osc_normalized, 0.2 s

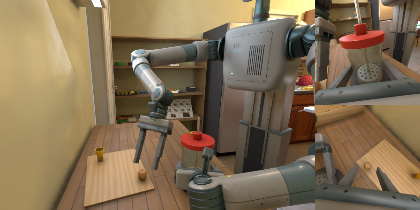R 645 -28 65, 44 23 -87, 48 -88 0, 70. L 496 74 56, -62 -72 -31, -76 65 0, 102. Camera 898 460 408, -52 -83 -23, -85 53 0

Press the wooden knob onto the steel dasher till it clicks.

[0.055, 0.026, -0.105, 0.006, 0.004, 0.000, -0.09, 0.000, 0.000, 0.000, 0.000, 0.000, 0.000, -0.30]
